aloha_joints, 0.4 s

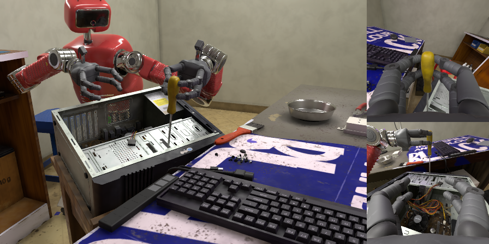R joints 107 -18 -66 67 67 -39 103, 584 411 867, 22 93 -31, 96 -27 -13, 70, tips 18 -43 146, 18 43 147, -18 43 147, -18 -43 147. L joints 46 72 19 78 -86 50 -106, 674 684 909, 98 -9 -17, -5 -98 21, 20, tips 18 17 145, 18 -18 145, -18 -17 146, -18 17 146. Torso joints 100. Camera 1417 1043 1104, -86 -39 -33, -40 91 -2
[0.806, 1.258, 0.324, 1.366, -1.501, 0.873, -1.843, 0.15, 0.018, 0.017, 0.145, 0.018, -0.018, 0.145, -0.018, -0.017, 0.146, -0.018, 0.017, 0.146, 1.876, -0.313, -1.156, 1.173, 1.175, -0.684, 1.803, 0.56, 0.018, -0.043, 0.146, 0.018, 0.043, 0.147, -0.018, 0.043, 0.147, -0.018, -0.043, 0.147, 0.100]

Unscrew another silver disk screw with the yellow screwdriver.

[0.738, 1.258, 0.367, 1.416, -1.564, 0.846, -1.772, 0.04, 0.018, -0.009, 0.132, 0.019, 0.019, 0.124, -0.017, 0.021, 0.124, -0.017, -0.020, 0.124, 1.876, -0.313, -1.156, 1.171, 1.175, -0.683, 1.801, 0.56, 0.018, -0.044, 0.147, 0.018, 0.043, 0.147, -0.018, 0.043, 0.147, -0.018, -0.043, 0.147, 0.100]
